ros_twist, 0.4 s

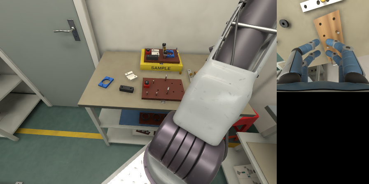R 453 -607 90, 1 0 -100, 54 -84 0, 15, tips 18 -16 146, 18 15 147, -18 15 146, -18 -15 146. Base. Camera 287 140 543, 53 -42 -74, -63 -78 0

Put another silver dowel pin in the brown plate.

twist: {linear: {x: -0.049, y: -0.081, z: -0.034}, angular: {x: 0.00, y: 0.00, z: 0.00}}
gripper: {position: 0.015}
thumb: {thumb_x: 0.000, thumb_y: 0.000, thumb_z: 0.000}
index: {index_x: 0.000, index_y: 0.000, index_z: 0.000}
middle: {middle_x: 0.000, middle_y: 0.000, middle_z: 0.000}
ring: {ring_x: 0.000, ring_y: 0.000, ring_z: 0.000}
cmd_vel: {linear: {x: 0.000, y: 0.000}, angular: {z: 0.000}}
